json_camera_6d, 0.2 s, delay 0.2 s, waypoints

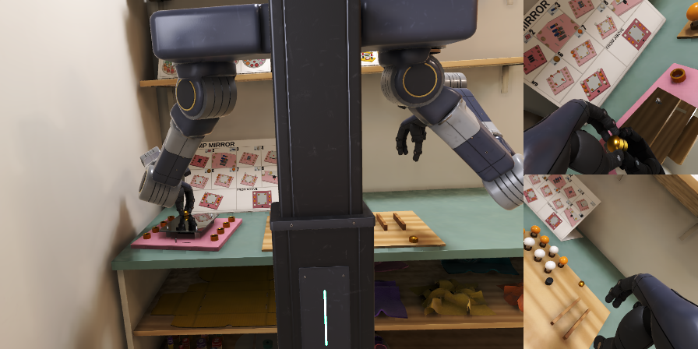R 431 -62 1189, 3 94 34, -22 -32 92, 50, tips 15 14 124, 24 79 126, 6 79 125, -10 41 66, -22 39 60. L -274 130 1441, 5 97 22, -42 22 -88, 18, tips 16 -30 124, 24 -63 125, 5 -64 124, -10 -41 58, -21 -40 52. Base. Camera 460, -6 -98 -20
{"right": {"position": [0.431, -0.062, 1.189], "rotation": [-0.975, 0.099, -0.197, -0.219, -0.323, 0.921], "gripper": 0.050, "thumb": [0.015, 0.014, 0.124], "index": [0.024, 0.079, 0.126], "middle": [0.006, 0.079, 0.125], "ring": [-0.010, 0.041, 0.066], "little": [-0.022, 0.039, 0.060]}, "left": {"position": [-0.274, 0.130, 1.441], "rotation": [0.906, 0.050, -0.419, -0.419, 0.222, -0.880], "gripper": 0.018, "thumb": [0.016, -0.030, 0.124], "index": [0.024, -0.063, 0.125], "middle": [0.005, -0.064, 0.124], "ring": [-0.010, -0.041, 0.058], "little": [-0.021, -0.040, 0.052]}, "base": [0.000, 0.000, 0.000]}

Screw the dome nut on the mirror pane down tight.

{"right": {"position": [0.431, -0.062, 1.188], "rotation": [-0.975, 0.098, -0.197, -0.218, -0.323, 0.921], "gripper": 0.051, "thumb": [0.015, 0.013, 0.124], "index": [0.024, 0.080, 0.126], "middle": [0.006, 0.079, 0.125], "ring": [-0.010, 0.041, 0.066], "little": [-0.022, 0.039, 0.060]}, "left": {"position": [-0.273, 0.129, 1.442], "rotation": [0.980, -0.087, 0.182, 0.196, 0.206, -0.959], "gripper": 0.022, "thumb": [0.015, -0.029, 0.124], "index": [0.024, -0.065, 0.125], "middle": [0.005, -0.066, 0.124], "ring": [-0.010, -0.041, 0.057], "little": [-0.021, -0.040, 0.052]}, "base": [0.000, -0.001, 0.000]}
